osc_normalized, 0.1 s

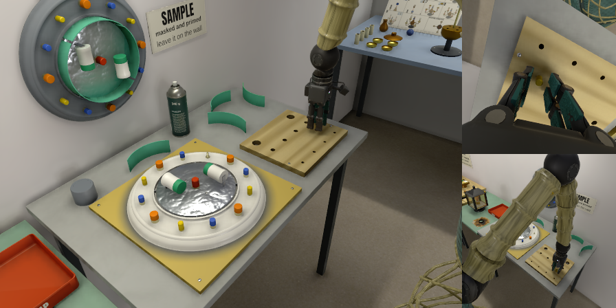R 404 -598 32, -1 1 -100, 43 90 1, 32. Base. Camera 577 495 691, 9 -80 -59, -100 -9 -3

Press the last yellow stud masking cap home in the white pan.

[0.000, 0.002, -0.003, 0.000, 0.000, 0.000, 0.44, 0.000, 0.000, 0.000]
